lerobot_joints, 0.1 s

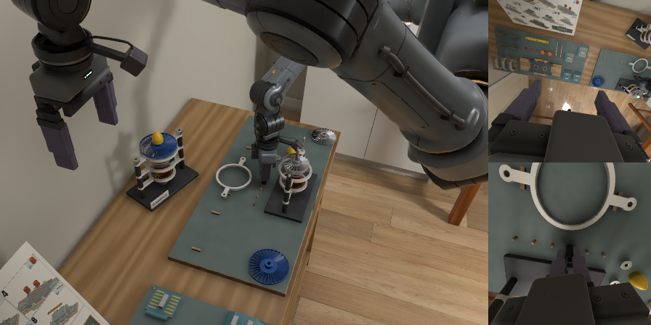R joints 68 31 -118 83 -48 -14 119, 422 -210 57, 0 0 -100, 38 -93 0, 14. L joints 143 30 -145 75 -84 47 115, 541 374 625, 0 0 -100, 0 -100 0, 94. Torso joints 775. Base. Camera 180 779 1042, 22 -70 -68, -95 -32 3
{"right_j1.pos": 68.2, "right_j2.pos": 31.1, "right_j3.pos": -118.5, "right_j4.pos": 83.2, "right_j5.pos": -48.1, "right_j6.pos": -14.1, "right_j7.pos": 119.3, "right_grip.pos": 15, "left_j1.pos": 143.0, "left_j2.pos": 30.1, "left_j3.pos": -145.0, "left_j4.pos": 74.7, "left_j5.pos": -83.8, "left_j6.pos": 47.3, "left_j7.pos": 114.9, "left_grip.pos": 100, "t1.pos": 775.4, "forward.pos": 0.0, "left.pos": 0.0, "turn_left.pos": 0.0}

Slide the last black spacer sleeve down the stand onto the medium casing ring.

{"right_j1.pos": 70.7, "right_j2.pos": 32.6, "right_j3.pos": -118.4, "right_j4.pos": 86.9, "right_j5.pos": -50.0, "right_j6.pos": -14.2, "right_j7.pos": 121.0, "right_grip.pos": 0, "left_j1.pos": 143.0, "left_j2.pos": 30.0, "left_j3.pos": -145.0, "left_j4.pos": 74.6, "left_j5.pos": -83.9, "left_j6.pos": 47.4, "left_j7.pos": 114.8, "left_grip.pos": 100, "t1.pos": 774.9, "forward.pos": -0.1, "left.pos": 0.0, "turn_left.pos": 0.0}
